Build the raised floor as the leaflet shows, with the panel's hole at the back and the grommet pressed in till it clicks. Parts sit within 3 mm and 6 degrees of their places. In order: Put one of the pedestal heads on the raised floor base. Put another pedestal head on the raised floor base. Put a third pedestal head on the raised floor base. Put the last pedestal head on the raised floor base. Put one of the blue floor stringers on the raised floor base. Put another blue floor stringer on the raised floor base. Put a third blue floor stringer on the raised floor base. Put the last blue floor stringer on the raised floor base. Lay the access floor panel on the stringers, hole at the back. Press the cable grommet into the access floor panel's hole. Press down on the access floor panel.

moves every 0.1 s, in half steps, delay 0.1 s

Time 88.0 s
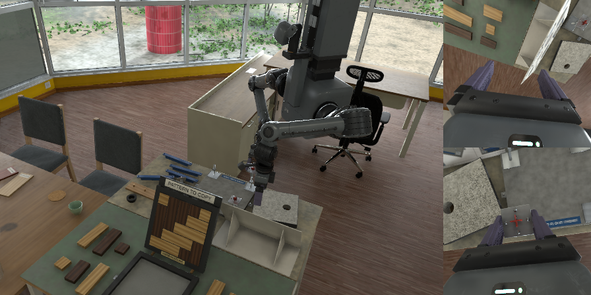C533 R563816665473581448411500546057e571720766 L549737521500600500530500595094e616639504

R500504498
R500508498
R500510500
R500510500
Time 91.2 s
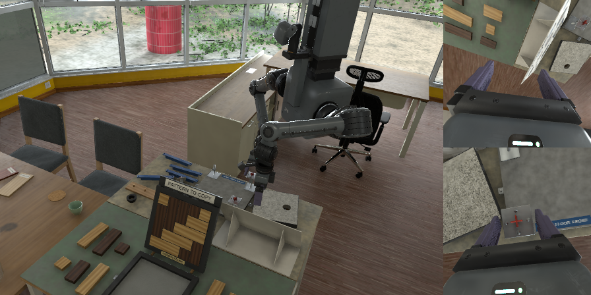C533 R563826665473581448411500546072e573726763 L549737521500600500530500595094e616639504

R492428500498494500500
R466424499500490500500
R438442493498486502500
R414476489498486502500
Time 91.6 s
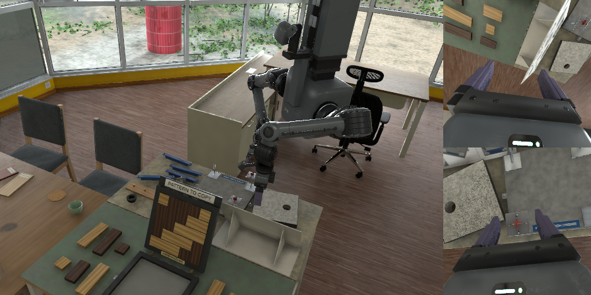C533 R560813664476580446409501542072e568716767 L549737521500600500530500595094e616639504

R402506489498486500500
R396522488498486500500
R396526490498488500500
R398526490498488500500
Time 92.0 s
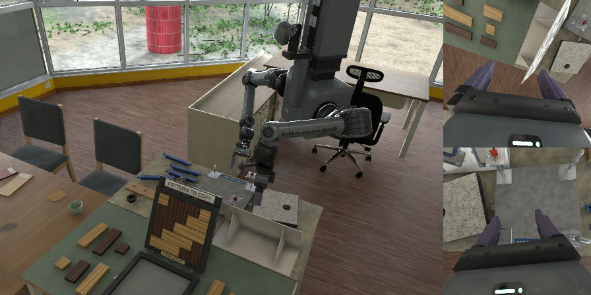C533 R539813662481579442405500532072e560714765 L549737521500600500530500595094e616639504

R398526490498488500500
R398526490498488500500
R398526488498488500500
R398528488500488500500
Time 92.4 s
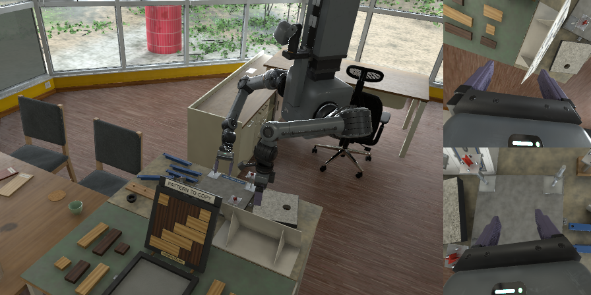C533 R516819659486578439403501523072e553721758 L549737521500600500530500595094e616639505

R398528490500488500500
R398526490498488500500
R398526490498488502500
R400528491500488502500
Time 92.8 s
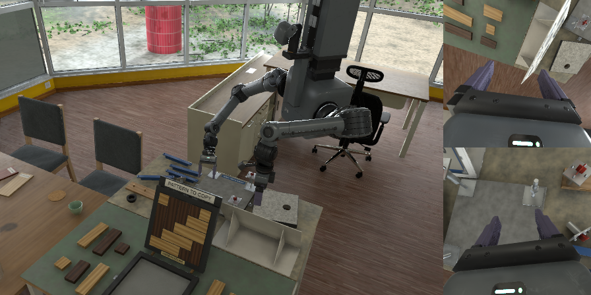C533 R496824657492577437401501514072e543729745 L549737521500600500530500595094e616639505

R406526491500490500500
R422520493500492500500
R444516497500494502500
R472508502
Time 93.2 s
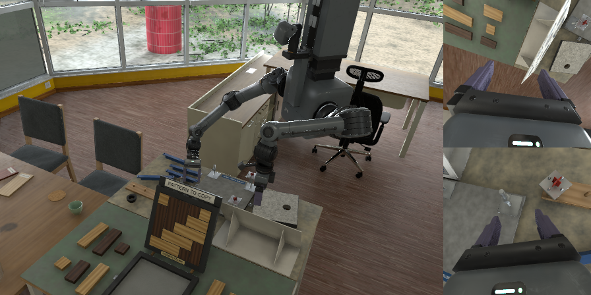C533 R473830654498576435400501504072e530732725 L549737521500600500530500595094e616639505

hold
hold
hold
R500502508504512496495
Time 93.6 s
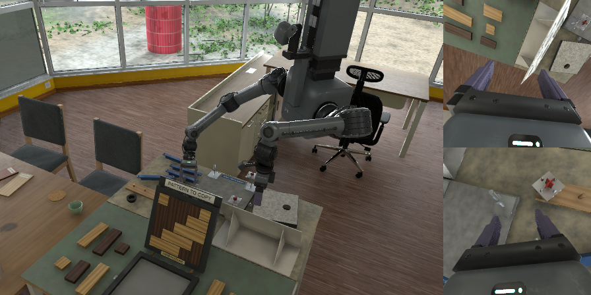C533 R470831654498576436400500503072e528732721 L549737521500600500530500595094e616639504

R502502518510524494500
R504502524512530494500
R502500524512534494500
R504500524512536494500
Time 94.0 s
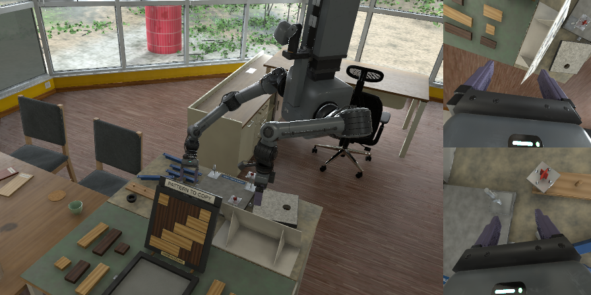C533 R470831658491580441402503519070e531732726 L549737521500600500530500595094e616639504

R504500524514534492500
R504502524514534492500
R504502524512534494500
R506502526512534492500
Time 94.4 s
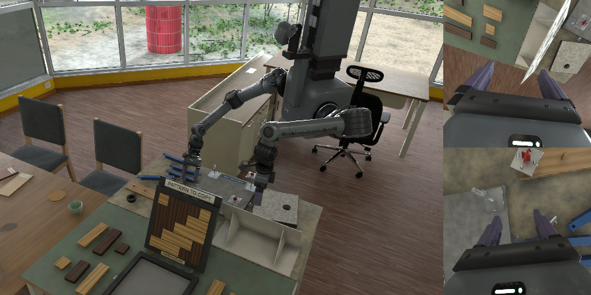C533 R470831663481587454411505545067e536732733 L549737521500600500530500595094e616639504

R506500526512534492500
R504498524512534492500
R508502526510534490500
R508500524510534490500
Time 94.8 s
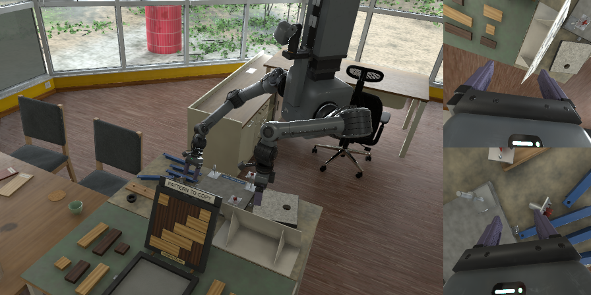C533 R472832669476592468426504567067e538732736 L549737521500600500530500595094e616639504

R508500526510534488500
R508500524508534488500
R508500524508534488500
R508500522506534488500
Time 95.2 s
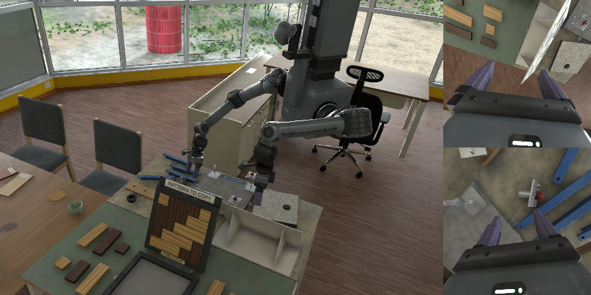C533 R473832675477595481447504585067e538733736 L549737521500600500530500595094e616639504

R508500522506534486500
R510500524504534486500
R510500522504534486500
R512500522504534484500
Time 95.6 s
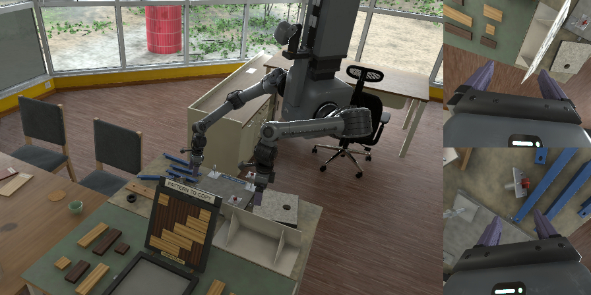C533 R475832679482598489469505595067e538734734 L549737521500600500530500595094e616639504

R510498520502534486500
R510498522502534486500
R510500524500534484500
R510500520498534486500
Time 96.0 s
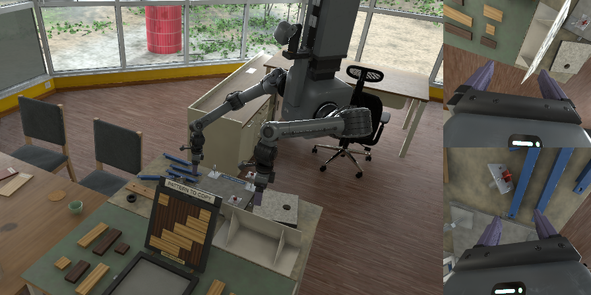C533 R478831685493600496499504600067e537735731 L549737521500600500530500595094e616639504

R510498520498534486500
R512500520498534486500
R510498518496534486500
R512500520496534486500
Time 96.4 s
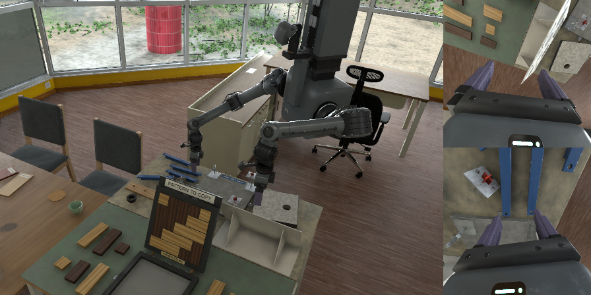C533 R480831690502600495526505596067e536735730 L549737521500600500530500595094e616639504

R510498520494534486500
R508498518492534488500
R510498518492534488500
R510498518492534488500
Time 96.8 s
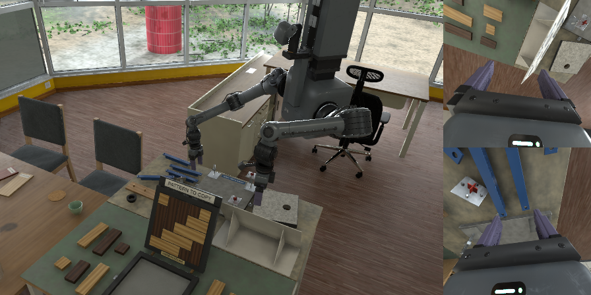C533 R482831694510599488551505586067e536735730 L549737521500600500530500595094e616639504

R508498516492534488500
R508498516490534490500
R508498516490534490500
R508498518490534490500
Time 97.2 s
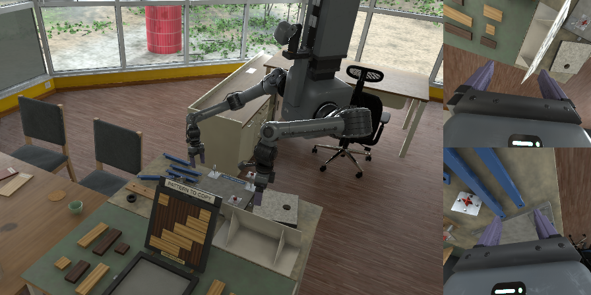C533 R484830697515596478573505569067e538735732 L549737521500600500530500595094e616639504

R506498516488534490500
R508498516490534490500e506494516
R506498516490532490500e506490518
R504498514492526492500
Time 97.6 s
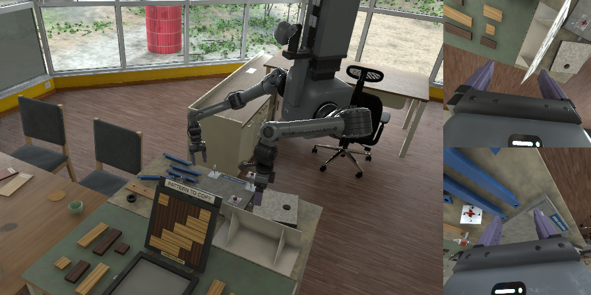C533 R485830701515593467588502547067e540735735 L549737521500600500530500595094e616639504

R504498510494520494500
hold
R500500502
R500500500500500500500
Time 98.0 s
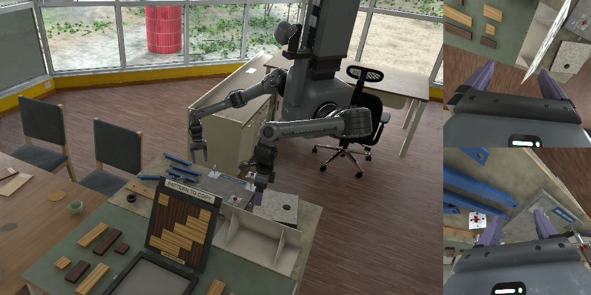C533 R486830704514591460594500533067e541734737 L549737521500600500530500595094e616639504

hold
B501500500
B508504500
B520510500
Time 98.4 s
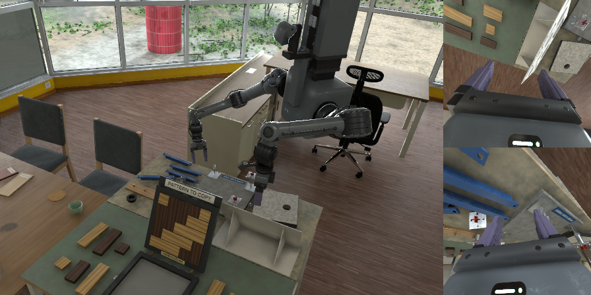C533 R486830704514591460595500533067e541734737 L548737521500600500530500595094e616639504

B533516499
B544520499
B549523499
B549523499
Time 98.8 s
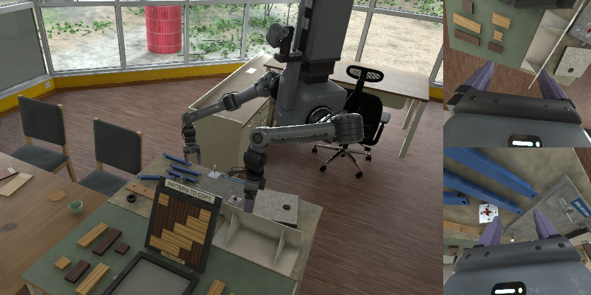C533 R474830691514591460595500532067e531734727 L536737508500600500530500595094e605639494

B544521499
B535517500
B523511500
hold
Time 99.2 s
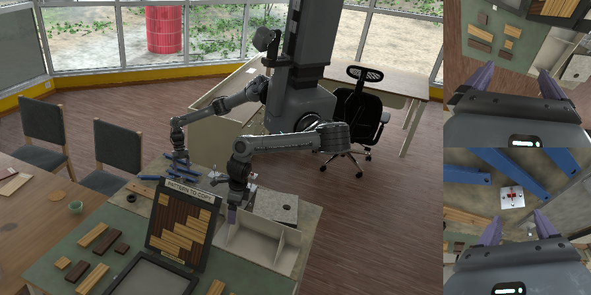C533 R459829677514591460595500532067e515734712 L521736494500600500530500595094e590639479

hold
hold
hold
hold
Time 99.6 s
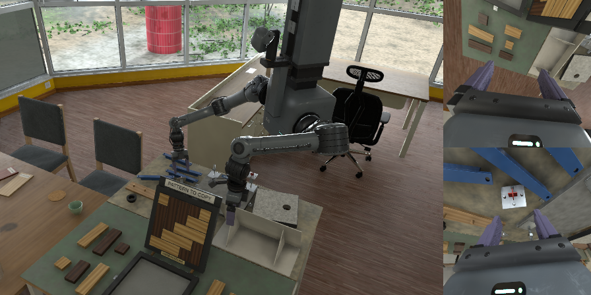C533 R459830677514591460595500532067e514734710 L521737494500600500530500595094e588639477

hold
R496500498
R492500496
hold
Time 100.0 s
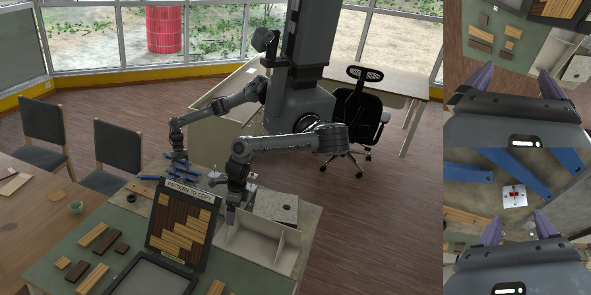C533 R458830676514591460595500532067e513734710 L521737494500600500530500595094e588639477

hold
hold
hold
R504512498498510500500
R506528496498518500500
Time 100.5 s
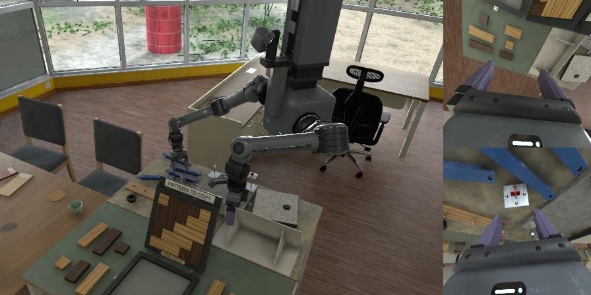C533 R458830676514591460595500532067e513734709 L520737493500600500530500595094e588639477

R508544498498512500500
R502552498500504500500
R498550500
R498544500
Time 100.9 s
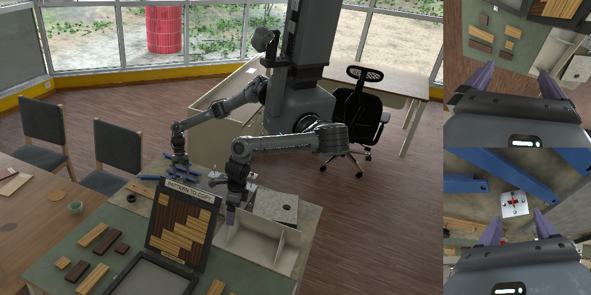C533 R459837676511590458597500524067e513737706 L521737494500600500530500595094e588639477

R500526500500500500500
R500508500
hold
hold
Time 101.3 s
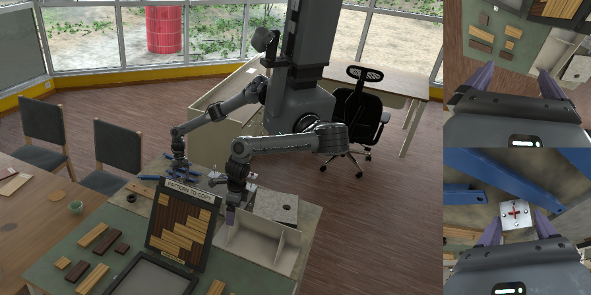C533 R459844675511590458597500524067e509738699 L520737493500600500530500595094e588639477

hold
R498500502
R498500502500500500460
R498498500500500500460
R500500500500500500460
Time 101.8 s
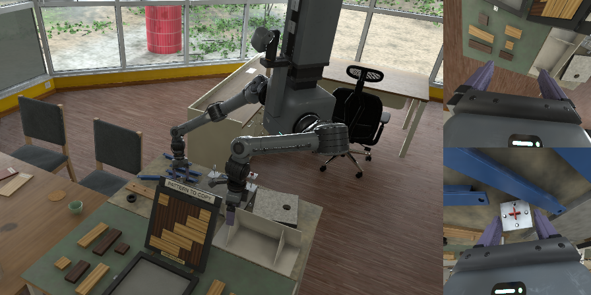C533 R459845676511590458597500524067e509737699 L520737493500600500530500595094e588639477

hold
R500500500
R500498500500500500460
R500500500500500500490
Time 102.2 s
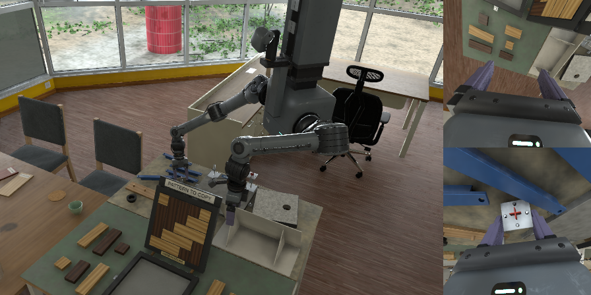C533 R458845676511590458597500524058e509737699 L520737493500600500530500595094e588639477

R500500500500500500490
R498498500500500500490
hold
R500484500504498502500
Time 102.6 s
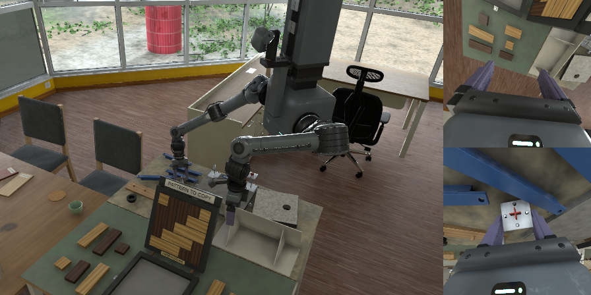C533 R458844676511590458597500524057e509737699 L521737493500600500530500595094e588639477

R500454502508494502500
R502432506510492504500e541494561
R506420508516488508500
R522420508520482510500
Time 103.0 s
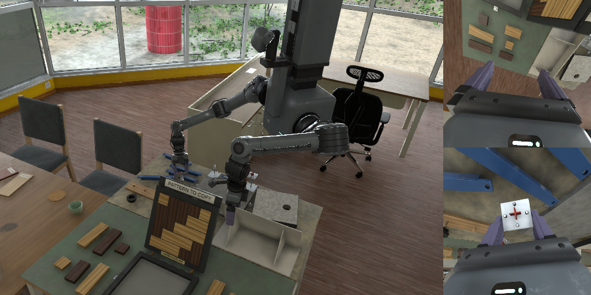C533 R459833677510593465596501529057e515737708 L520737494500600500530500595094e588639477

R532434512522480514500e547482559
R542454517522480516500
R550470517522478518500
R550478517524478520500
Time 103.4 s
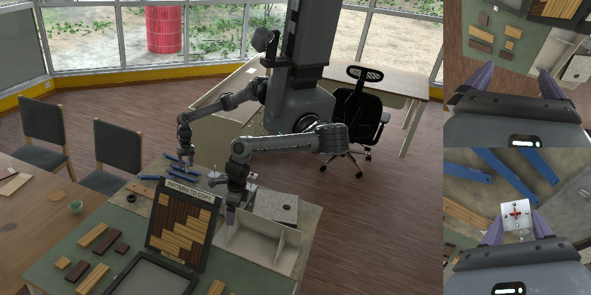C533 R467821680502599483590506543057e526732722 L521737493500600500530500595094e588639477

R552482517524480520500
R554486517522480520500
R554488517522480520500
R554488517524478520500
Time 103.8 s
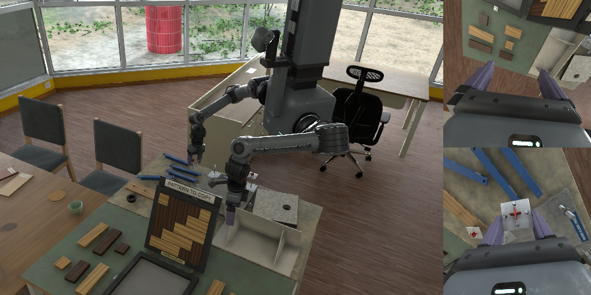C533 R479817684487599501581510558057e535724734 L520737493500600500530500595094e588639477

R554486517524478520500
R554486519522480520500
R552486517522480520500
R550486515522480520500
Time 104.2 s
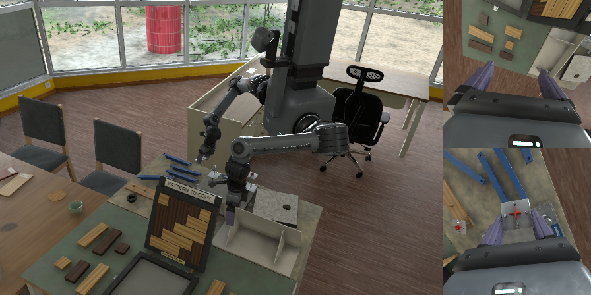C533 R491814688470594515568510572057e540713741 L520737493500600500530500595094e588639477

R540490511518484516500
R528492508512490510500
R520494506508492508500
R520496504508492510500
